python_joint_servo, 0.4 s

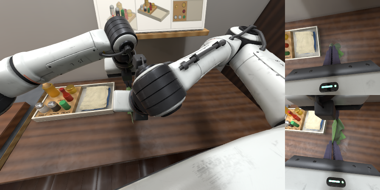R joints 92 27 -84 140 65 -100 123, 371 -57 975, 52 9 -85, -17 -96 -21, 7. L joints 89 2 -80 88 -114 94 73, 502 -79 976, 39 -7 -92, -17 -98 0, 2. Torso joints 337. Base. Head -19 49. Camera 144 -25 1304, 62 -21 -75, -32 -95 0
right.servo_j([1.614, 0.471, -1.462, 2.439, 1.141, -1.737, 2.147])
right.gripper.move(0.007)
left.servo_j([1.557, 0.032, -1.389, 1.532, -1.982, 1.643, 1.273])
left.gripper.move(0.002)
torso.move(0.337)
base.move(0.000, 0.000, 0.000)
head.move(-0.329, 0.850)

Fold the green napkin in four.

right.servo_j([1.651, 0.349, -1.404, 2.342, 1.160, -1.743, 2.183])
right.gripper.move(0.005)
left.servo_j([1.602, 0.163, -1.350, 1.620, -1.927, 1.672, 1.225])
torso.move(0.338)
base.move(0.000, 0.000, 0.001)
head.move(-0.327, 0.850)
